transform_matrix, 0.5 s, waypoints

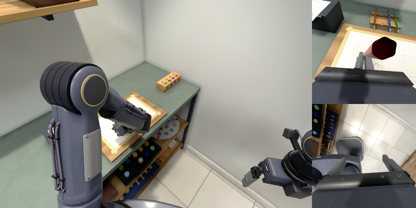R 240 -271 165, 0 0 -100, 0 -100 0, 110. L 443 300 39, 29 72 -63, 93 -38 -1, 6. Base. Camera 50 16 628, 69 14 -71, 20 -98 0
right matrix: 1.000 0.000 -0.002 0.240 0.000 -1.000 0.000 -0.271 -0.002 0.000 -1.000 0.165; gripper: 0.110
left matrix: 0.243 0.926 0.290 0.443 0.583 -0.378 0.719 0.300 0.775 -0.006 -0.631 0.039; gripper: 0.006
base: 0.000 0.000 0.000

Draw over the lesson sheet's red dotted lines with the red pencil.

right matrix: 1.000 0.000 -0.001 0.241 0.000 -1.000 0.000 -0.271 -0.001 0.000 -1.000 0.165
left matrix: 0.247 0.923 0.294 0.452 0.592 -0.384 0.708 0.289 0.767 -0.001 -0.642 0.037; gripper: 0.000
